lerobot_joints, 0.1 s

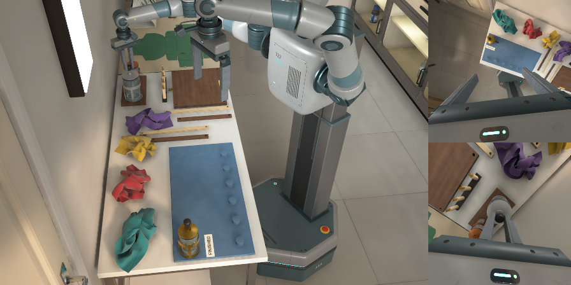R joints 85 84 -88 70 -89 86 73, 474 -772 206, 1 0 -100, 100 7 1, 25. L joints 147 17 -127 71 -36 98 -141, 583 142 647, 0 0 -100, 0 -100 0, 128. Torso joints 736. Base. Camera 1169 1035 1377, -41 -62 -67, -83 56 -1
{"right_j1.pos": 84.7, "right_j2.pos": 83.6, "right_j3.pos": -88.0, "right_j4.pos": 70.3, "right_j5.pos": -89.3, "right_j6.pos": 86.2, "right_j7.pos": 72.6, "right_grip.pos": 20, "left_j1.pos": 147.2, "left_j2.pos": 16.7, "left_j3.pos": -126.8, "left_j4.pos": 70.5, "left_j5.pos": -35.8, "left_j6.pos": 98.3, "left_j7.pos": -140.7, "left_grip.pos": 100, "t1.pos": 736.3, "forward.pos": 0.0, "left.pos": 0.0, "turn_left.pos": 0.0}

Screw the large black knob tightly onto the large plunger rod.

{"right_j1.pos": 86.5, "right_j2.pos": 83.4, "right_j3.pos": -90.8, "right_j4.pos": 69.9, "right_j5.pos": -88.7, "right_j6.pos": 85.8, "right_j7.pos": 110.4, "right_grip.pos": 0, "left_j1.pos": 147.1, "left_j2.pos": 16.6, "left_j3.pos": -126.7, "left_j4.pos": 70.2, "left_j5.pos": -35.8, "left_j6.pos": 98.5, "left_j7.pos": -140.7, "left_grip.pos": 100, "t1.pos": 735.6, "forward.pos": 0.0, "left.pos": 0.0, "turn_left.pos": 0.0}
